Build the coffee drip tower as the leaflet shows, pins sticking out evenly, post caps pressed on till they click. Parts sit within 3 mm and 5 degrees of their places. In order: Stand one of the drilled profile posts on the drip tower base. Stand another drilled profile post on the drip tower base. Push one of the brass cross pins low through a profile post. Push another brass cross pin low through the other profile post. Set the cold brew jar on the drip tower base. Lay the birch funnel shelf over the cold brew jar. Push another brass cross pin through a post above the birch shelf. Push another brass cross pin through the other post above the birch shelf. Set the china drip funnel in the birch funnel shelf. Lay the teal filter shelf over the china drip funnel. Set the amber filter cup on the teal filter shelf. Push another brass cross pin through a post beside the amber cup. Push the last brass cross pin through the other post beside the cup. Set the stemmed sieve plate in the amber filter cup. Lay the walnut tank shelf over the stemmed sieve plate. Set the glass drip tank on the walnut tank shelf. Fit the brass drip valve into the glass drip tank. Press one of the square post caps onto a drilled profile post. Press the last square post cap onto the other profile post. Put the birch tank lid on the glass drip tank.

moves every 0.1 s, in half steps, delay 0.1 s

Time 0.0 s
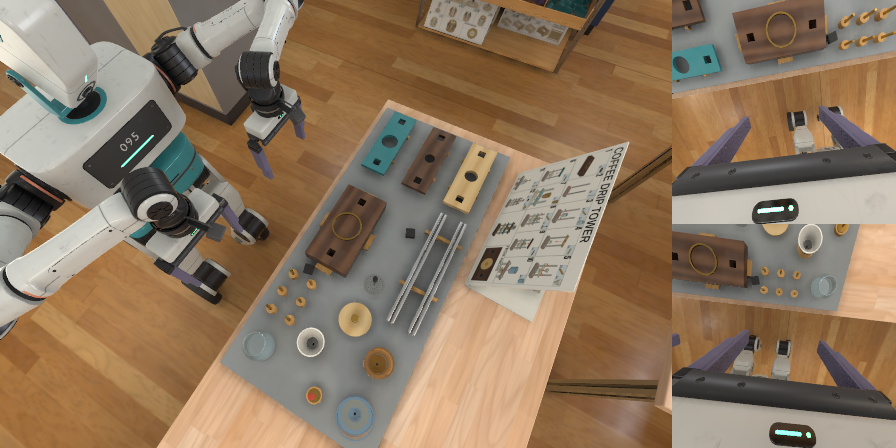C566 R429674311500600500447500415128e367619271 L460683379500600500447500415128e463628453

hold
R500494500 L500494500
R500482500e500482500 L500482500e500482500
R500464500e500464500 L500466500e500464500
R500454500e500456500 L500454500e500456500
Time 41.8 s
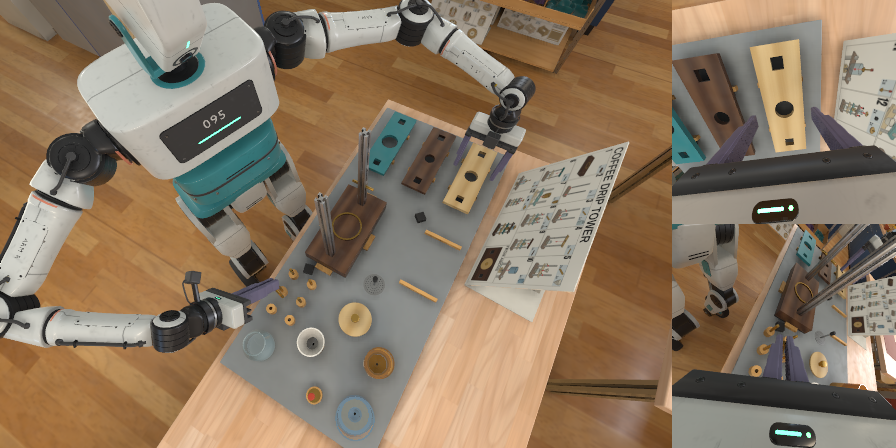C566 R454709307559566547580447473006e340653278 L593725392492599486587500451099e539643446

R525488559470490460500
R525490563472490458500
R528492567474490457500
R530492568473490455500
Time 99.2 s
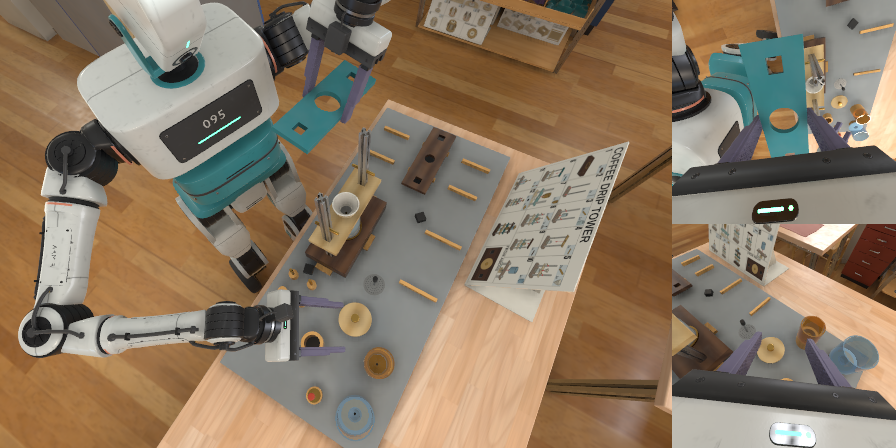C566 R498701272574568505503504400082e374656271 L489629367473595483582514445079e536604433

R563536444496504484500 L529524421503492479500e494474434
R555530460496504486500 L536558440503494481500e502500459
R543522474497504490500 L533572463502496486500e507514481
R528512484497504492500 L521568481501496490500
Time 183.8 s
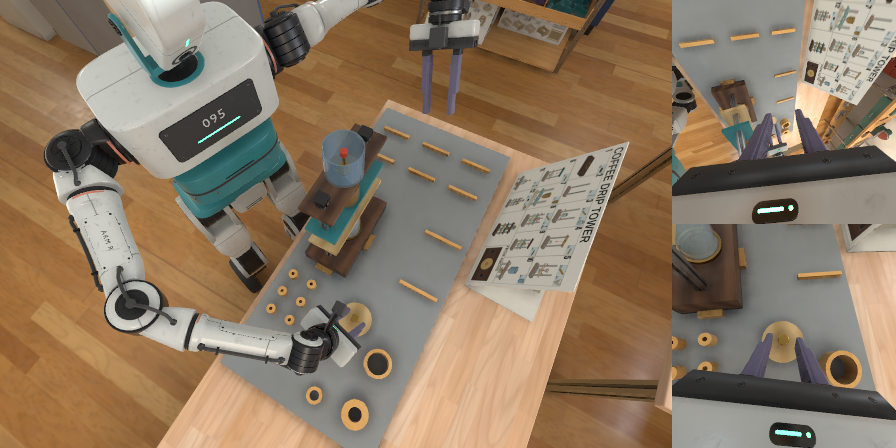C566 R502731286535587535571500429042e410649279 L551656387503579439587468463042e516643482

R505512505
hold
hold
hold
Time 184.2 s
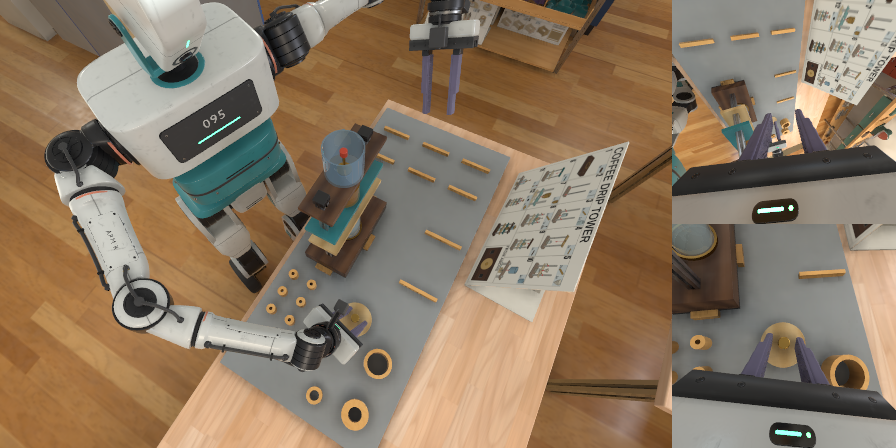C566 R503733287536587535571500429042e410649279 L551656387503579439587468463042e516643482

R500502500500500500460
R500500500500500500460
R500500500500500500460
hold
hold
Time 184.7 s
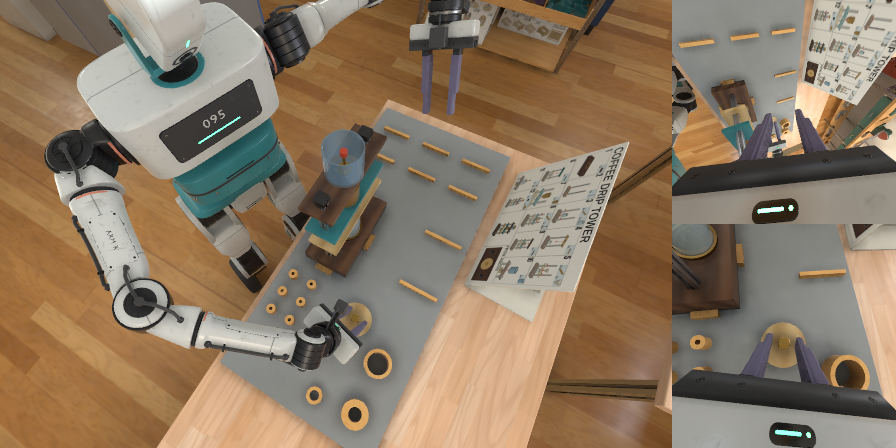C566 R503733287536587535571500429038e410650279 L551656387503579439587468463042e516643482

R500500500500500500473
hold
hold
R500488502
R501464506
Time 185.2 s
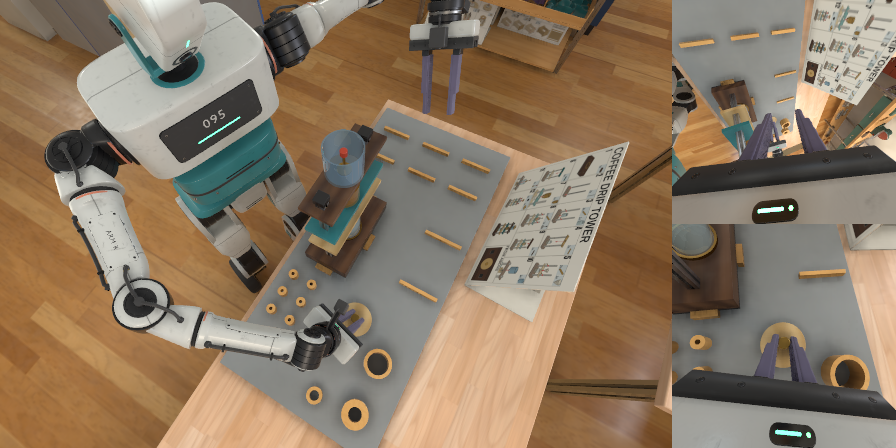C566 R503733287536587535571500429020e410649279 L551656387503579439587468463042e516643482

R500436512
R501414518502500502500e490444487
R501402522e490440489
R502398526e488440490
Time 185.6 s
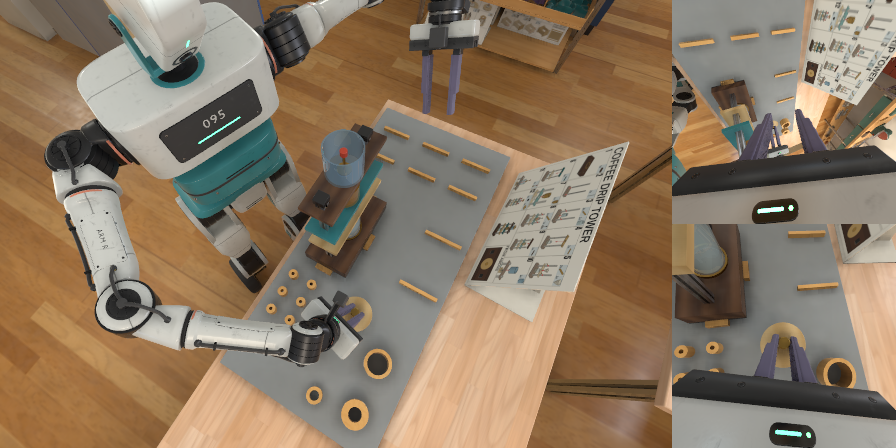C566 R503718290535587535570500429020e407638276 L551656386503579439587468463042e516643482

R500398526502502500500e489440494
R502396526504502499500e490442498
R502398526
R503398524
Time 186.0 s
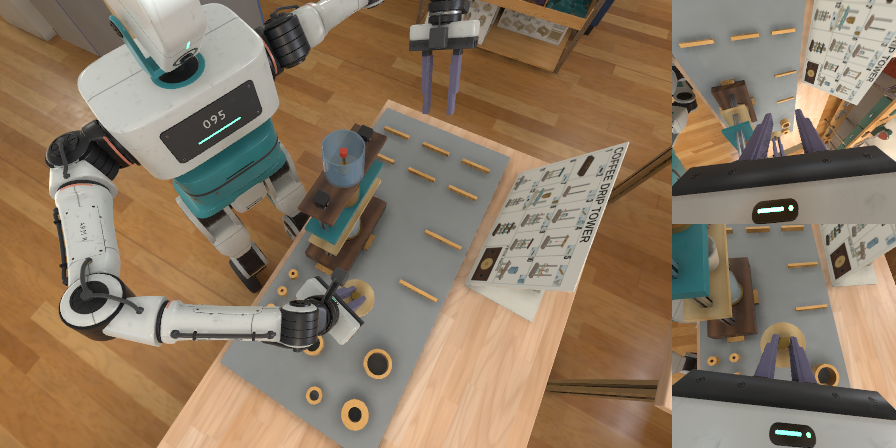C566 R504695296536586536570501428020e405625275 L551655386503579439587468463042e516643482

R502400526502500502500
R502398528e500446512
R504398528e502444516
R502400530e505450518
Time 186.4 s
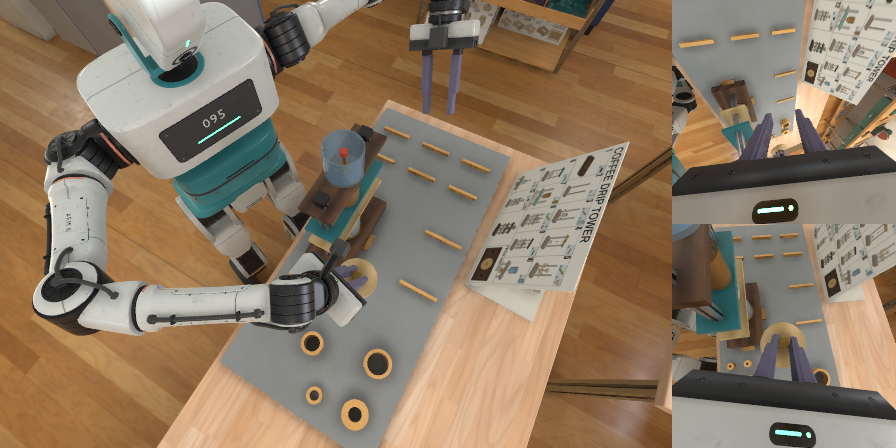C566 R504673301536586537569502428020e405614278 L551656386503579439587468463042e516643482

R503402532e505454519
R503400534e507454523
R502402538e510452527
R500404542e510454529
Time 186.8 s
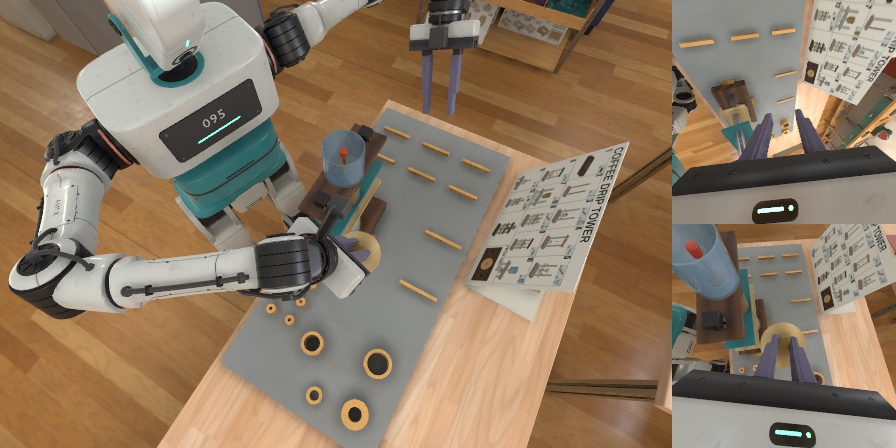C566 R505651309535586537570502428020e407603283 L551656386503579439587468463042e516643482

R497408551e506454529
R495414559e507456531
R492426570e505458532
R490438580e503460532
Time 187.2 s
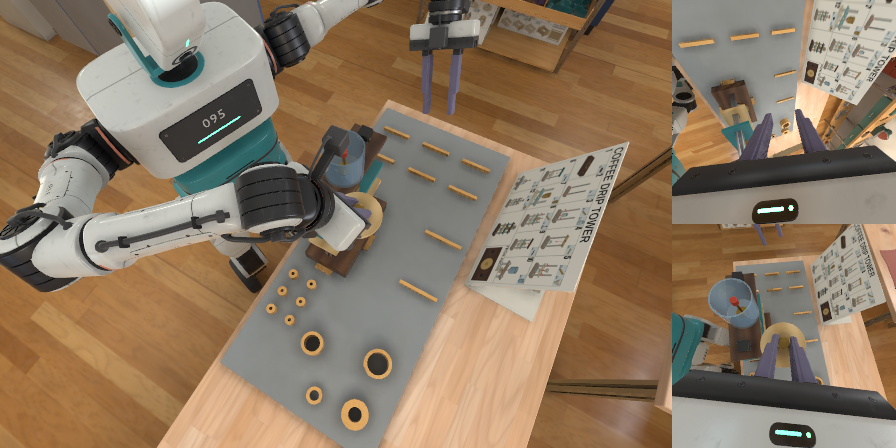C566 R504631321536586537569502428020e409593290 L551656386503579439587468463042e516643482

R485458589498498500500e498464529
R481480594498498498500e495470523
R482498585500498498500e494478515
R484510567500498500500
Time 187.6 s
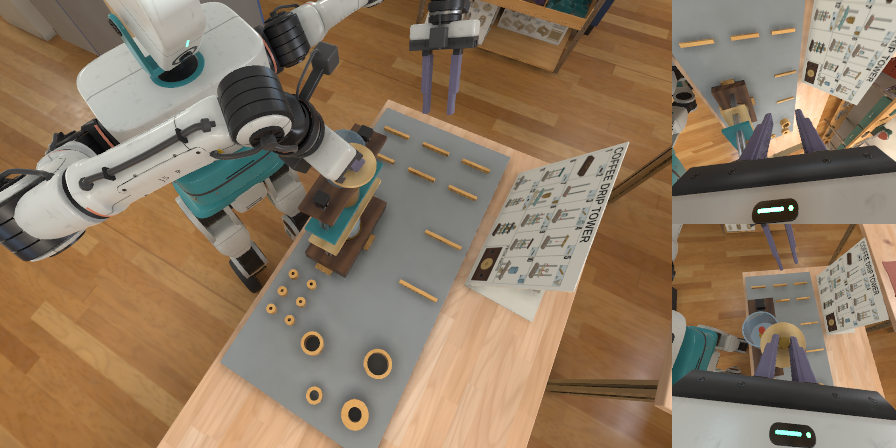C566 R501624341536586535570500429020e408586295 L551656387503579439587468463042e516643482

R487514546500498500500
R492512529
R496508517
R497508508
